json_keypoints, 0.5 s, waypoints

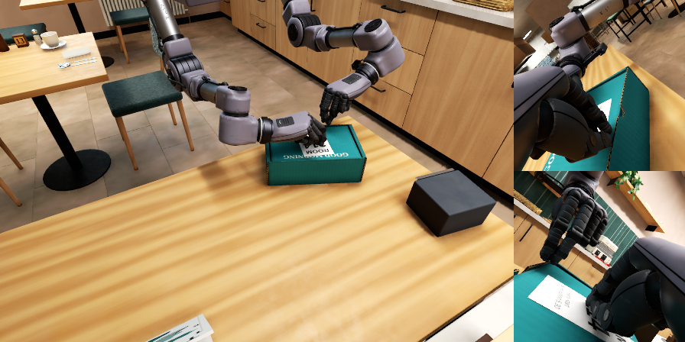R 648 -56 89, 30 60 -74, 33 66 67, 0, tips 15 48 120, 21 54 127, 5 53 125, -11 40 63, -27 38 57. L 598 28 100, 3 -37 -93, 14 92 -36, 0, tips 15 -43 124, 21 -53 125, 5 -50 125, -12 -41 60, -27 -39 54. Base. Camera 1125 -532 567, -65 39 -66, 55 83 -4
{"right": {"points": [612.3, -128.2, 177.8, 644.9, -62.2, 82.5, 651.5, -49.0, 96.0], "thumb": [14.7, 47.6, 120.0], "index": [21.0, 54.0, 126.7], "middle": [5.0, 52.8, 125.1], "ring": [-11.4, 40.4, 62.7], "little": [-27.1, 37.5, 56.7]}, "left": {"points": [594.4, 72.4, 212.1, 599.4, 37.6, 96.9, 596.7, 19.2, 104.1], "thumb": [14.9, -42.9, 123.7], "index": [21.0, -53.4, 125.0], "middle": [5.0, -49.7, 125.0], "ring": [-11.5, -41.4, 60.0], "little": [-27.4, -38.8, 54.3]}, "base": [0.0, 0.0, 0.000]}

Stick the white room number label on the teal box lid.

{"right": {"points": [605.6, -127.9, 172.3, 637.7, -62.3, 76.6, 644.3, -49.0, 90.0], "thumb": [15.7, 42.9, 121.9], "index": [19.9, 45.2, 124.2], "middle": [5.0, 48.7, 124.1], "ring": [-11.4, 40.4, 61.7], "little": [-27.0, 37.6, 56.7]}, "left": {"points": [602.6, 103.0, 242.1, 607.5, 68.2, 126.9, 604.8, 49.7, 134.1], "thumb": [14.9, -46.1, 122.6], "index": [21.0, -50.9, 124.1], "middle": [5.0, -48.4, 124.7], "ring": [-11.5, -41.6, 59.5], "little": [-27.1, -38.6, 53.6]}, "base": [0.1, 0.3, 0.000]}
